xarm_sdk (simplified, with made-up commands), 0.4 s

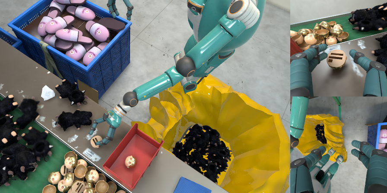R 523 86 1077, -9 30 -95, 68 -68 -28, 60, tips 0 -39 145, 12 38 147, -12 38 146. L 714 552 807, 76 51 -40, 49 -86 -15, 52, tips 0 34 145, 12 -35 146, -12 -34 147. Camera 616 922 1824, -14 -47 -87, -98 18 6
right.set_servo_cartesian([523.4, 86.1, 1077.1, -163.5, -8.2, 42.6])
right.set_gripper_position(407)
right.move_thumb(0.0, -39.3, 145.2)
right.move_index(11.5, 38.2, 146.6)
right.move_middle(-11.5, 38.1, 146.3)
left.set_servo_cartesian([714.0, 552.1, 807.4, -159.2, -64.7, 11.1])
left.set_gripper_position(349)
left.move_thumb(0.0, 34.4, 145.2)
left.move_index(11.5, -34.5, 146.4)
left.move_middle(-11.5, -34.4, 146.5)

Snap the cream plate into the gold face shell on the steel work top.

right.set_servo_cartesian([524.1, 83.1, 1076.9, -163.4, -8.3, 42.6])
right.move_thumb(0.0, -39.2, 145.3)
right.move_index(11.5, 38.4, 146.6)
right.move_middle(-11.5, 37.9, 146.4)
left.set_servo_cartesian([724.1, 535.4, 809.1, -168.5, -63.2, 19.5])
left.set_gripper_position(177)
left.move_thumb(0.0, 22.9, 144.0)
left.move_index(11.5, -23.7, 145.7)
left.move_middle(-11.5, -23.8, 145.8)
